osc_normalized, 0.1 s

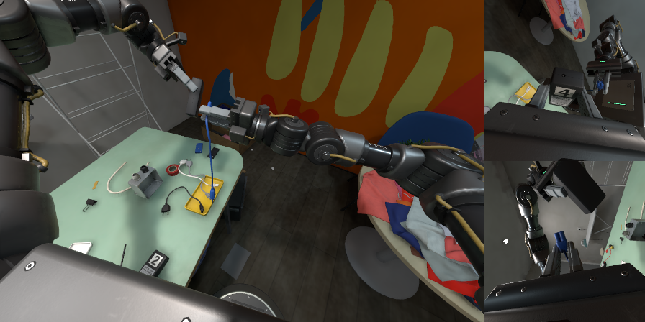R 459 194 407, 4 99 12, 25 10 -96, 14. L 583 283 407, -19 -76 -62, -75 -30 59, 50. Base. Head 14 46. Camera 129 20 613, 67 17 -72, 24 -97 0

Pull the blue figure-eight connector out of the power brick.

[0.000, 0.000, 0.000, 0.005, 0.055, 0.005, 0.88, 0.013, 0.078, -0.058, 0.080, -0.085, -0.007, 0.27, 0.000, 0.000, 0.000, 0.000, 0.000]
